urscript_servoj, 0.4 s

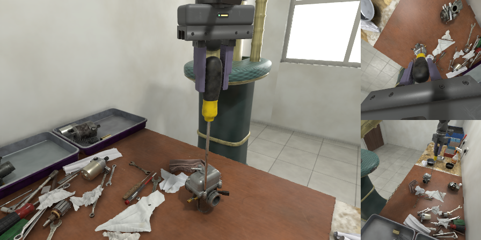R joints -27 49 8 56 -8 76 -21, 601 315 341, 0 -2 -100, 83 -56 2, 33. Torso joints 724. Camera 924 501 437, -71 -57 -41, -62 79 -3
servoj([-0.4754, 0.8593, 0.1383, 0.9809, -0.1318, 1.3187, -0.3729])
rq_move(178)
set_torso([0.724])

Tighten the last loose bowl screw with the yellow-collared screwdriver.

servoj([-0.4991, 0.8668, 0.0709, 0.9610, -0.0775, 1.3318, -0.0875])
rq_move(201)
